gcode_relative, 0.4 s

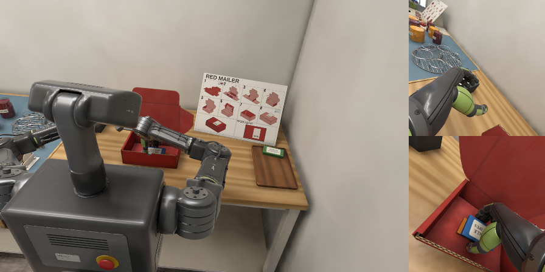R 547 22 850, 0 1 -100, 100 -1 0, 69, tips 14 5 124, 21 89 125, 4 89 125, -12 89 121, -28 90 109. L 668 241 981, 85 -32 -43, -36 -93 -1, 60, tips 15 -9 125, 21 -84 125, 4 -85 125, -12 -85 122, -27 -87 109. Base. Camera -355 -233 1587, 82 1 -57, 7 -100 7

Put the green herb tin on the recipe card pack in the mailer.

T1 G91 G1 X0.0 Y-0.4 Z6.2 A0.0 B0.0 C0.0 S69.6
T1 M100 (thumb) 1.0 0.5 0.0
T1 M100 (middle) 0.2 -1.1 0.1
T1 M100 (ring) -0.2 -1.0 0.1
T2 G91 G1 X0.0 Y0.0 Z0.0 A0.0 B0.0 C0.0 S59.9
